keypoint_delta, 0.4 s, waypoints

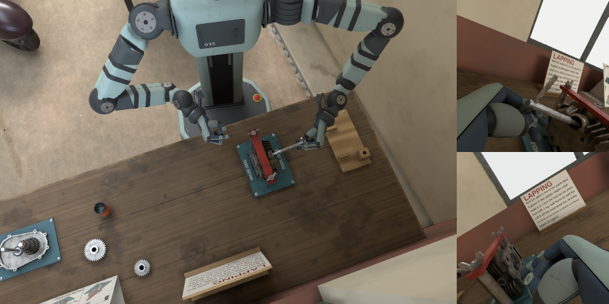R -26 1234 455, 97 17 -16, -16 1 -99, 0, tips 17 37 67, 15 40 104, 5 37 62, -8 34 55. L 201 1227 416, -90 30 -30, -29 7 95, 0, tips 12 -52 97, 18 -36 103, 4 -24 94, -9 -37 46. Base. Camera 1335, -2 95 31, 100 2 0

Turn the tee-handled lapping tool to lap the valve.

R500499501500502500500502500t500500500i500499500m500500500r500500500 L498494510498481493502511507t506481485i496514491m499501499r500501500 B500500499
